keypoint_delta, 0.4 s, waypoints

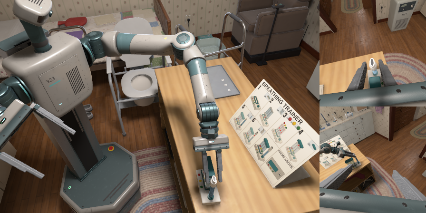R -327 529 377, 75 62 -24, -49 28 -82, 128. L 150 843 448, 5 77 -64, -100 0 -9, 38. Base. Camera 1780, -5 70 71, 100 7 0

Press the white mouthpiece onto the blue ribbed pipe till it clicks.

R500500500 L498425525471499499529500503 B500500500
